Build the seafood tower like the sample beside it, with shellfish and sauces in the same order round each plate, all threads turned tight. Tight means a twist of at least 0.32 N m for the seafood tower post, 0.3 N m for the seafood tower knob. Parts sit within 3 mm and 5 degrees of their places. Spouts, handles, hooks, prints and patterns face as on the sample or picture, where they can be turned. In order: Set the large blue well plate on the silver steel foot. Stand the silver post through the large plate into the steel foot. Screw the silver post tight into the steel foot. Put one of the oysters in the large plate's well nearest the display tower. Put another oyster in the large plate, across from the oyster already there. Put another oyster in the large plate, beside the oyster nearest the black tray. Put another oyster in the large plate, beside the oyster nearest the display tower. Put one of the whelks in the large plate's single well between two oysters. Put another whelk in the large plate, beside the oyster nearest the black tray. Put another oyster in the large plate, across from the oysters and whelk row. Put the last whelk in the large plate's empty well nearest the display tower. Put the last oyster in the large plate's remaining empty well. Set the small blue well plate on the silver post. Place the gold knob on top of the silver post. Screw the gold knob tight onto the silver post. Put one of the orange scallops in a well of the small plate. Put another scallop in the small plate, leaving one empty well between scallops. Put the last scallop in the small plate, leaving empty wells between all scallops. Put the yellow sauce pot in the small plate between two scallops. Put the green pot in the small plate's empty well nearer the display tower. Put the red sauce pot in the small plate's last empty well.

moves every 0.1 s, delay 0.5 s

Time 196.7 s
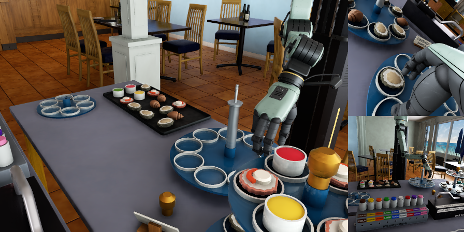C525 R568602424500600500424499435068t519512649i531599650m508599650r487548579e612547527

R479502545501517500500
R471504541501517500500
R464505536501518500500
R459506532501518500500
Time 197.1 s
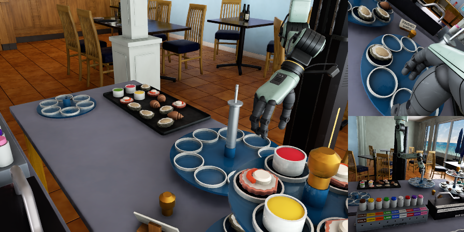C525 R573600446500600499414500449068t519512649i531599650m508599650r487548579e619551546

R456506528501518500500
R454506525501518501500
R453506523501517501500
R452506522501517501500
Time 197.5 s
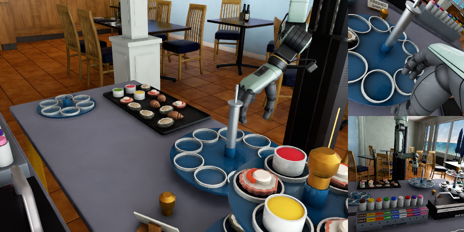C525 R563601465500600499404500473068t519512649i531599650m508599650r487548579e622552558

R451507522501517501500
R452507522500517501500
R452506522500517501500
R452506521501517501500
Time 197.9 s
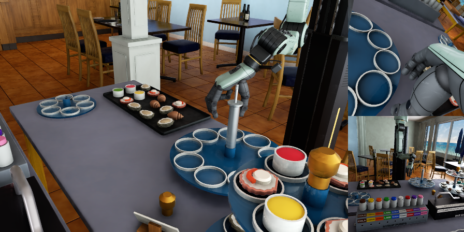C525 R544603477501600500400501500068t519512649i531599650m508599650r487548579e620552555

R452506521501517501500
R453506521501516501500
R458507518501514501500
R466509515500512501500
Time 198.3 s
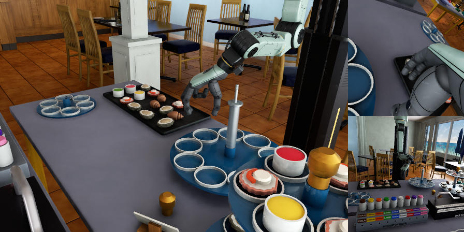C525 R525606486501600499403501522068t519512649i531599650m508599650r487548579e613551548

R476510511500509501500
R485510507500505501500
R493507504
R498503502500501500500
